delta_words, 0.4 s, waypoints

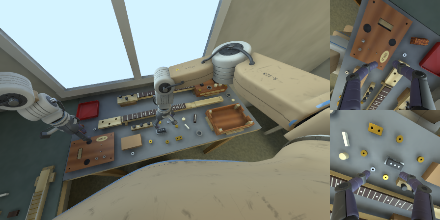R -3 569 277, 0 100 0, -81 0 -58, 69, tips 0 -43 146, 0 43 146. L -383 514 188, 0 100 0, -71 0 71, 34, tips 0 26 146, 0 -25 147. Base. Head -14 57. Camera 645, 0 84 54, 100 0 0

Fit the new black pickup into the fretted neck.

R left 18 down 6 near 23 cw 22 open 1t500500500i500500500 L right 0 tipaway 0 open 1i500500500 B500500500 E500500
